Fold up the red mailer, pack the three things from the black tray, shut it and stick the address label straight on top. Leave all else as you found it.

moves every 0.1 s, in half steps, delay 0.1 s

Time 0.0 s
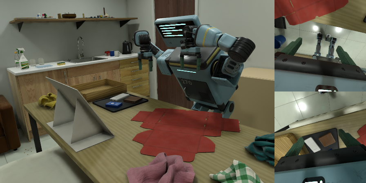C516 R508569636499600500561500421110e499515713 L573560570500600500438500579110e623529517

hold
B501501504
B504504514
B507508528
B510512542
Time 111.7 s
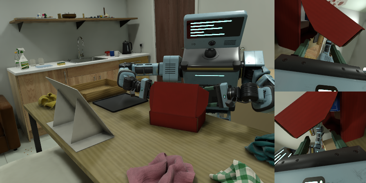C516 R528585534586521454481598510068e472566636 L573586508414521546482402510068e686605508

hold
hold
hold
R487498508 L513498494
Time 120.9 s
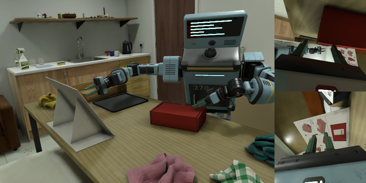C516 R413584564426517435519598504025e485573670 L570600520423550540451494413072e688585501

R462544586516536484500
R476532564512526489500
R488522542506518494500
R496512518503508497500
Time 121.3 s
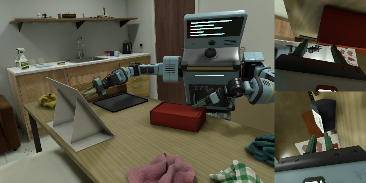C516 R405593582415531458531595507025e488573674 L570600520423550540451494413072e688585501

R499504504
hold
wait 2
R495504496
R487510494
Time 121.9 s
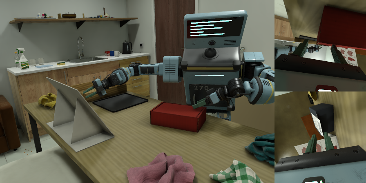C516 R405593583414531459531595508025e488573674 L570600520423550540451494413072e688585501

R476516490
R468518489
R464514488
R465510490
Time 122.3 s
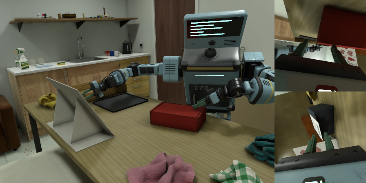C516 R399597581414532459531595508025e485573670 L570600520423550540451494413072e688585501

R475504494
R484502497500500500475
R492498497
R498494499
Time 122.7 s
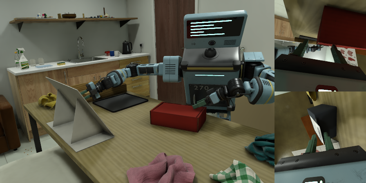C516 R395598580415531459531595508017e483573668 L570600520423550540451494413072e688585501

R500492500
R502494501
R502494501
R500488500
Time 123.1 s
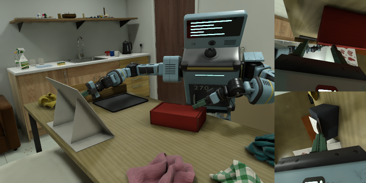C516 R395596580414531459531595507000e483573668 L570600520423550540451494413072e688585501

R504476499
R511462499
R521440501
R530428498
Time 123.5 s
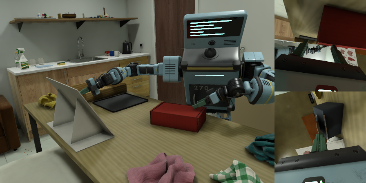C516 R396589580414532459531595508000e483572668 L569600520423550540451494413072e688585501

R553434480e501492504
R577448459501498498500e494490494
R591470442501494498500e492494487
R595488437503488499500e488496485
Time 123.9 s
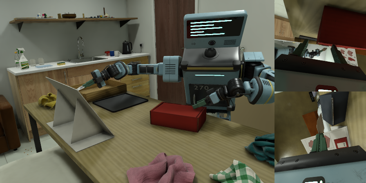C516 R410576574415532458532594508000e484571669 L570600520423550540451494413072e688584501

R596498435503482497500
R598498434504480495500
R598496434504478495500
R596498433504478495500
